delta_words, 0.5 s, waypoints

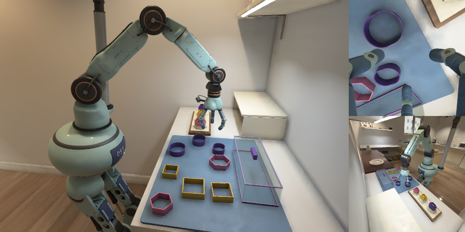R 179 419 891, -1 100 0, 95 1 30, 75, tips 0 -45 146, 39 23 146, -39 23 146. Base. Camera 525, -1 38 92, 100 2 0

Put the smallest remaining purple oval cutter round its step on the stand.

R right 19 down 16 near 76 tipnear 1 cw 33 open 1t500500500i500500500m499501500 B500500500
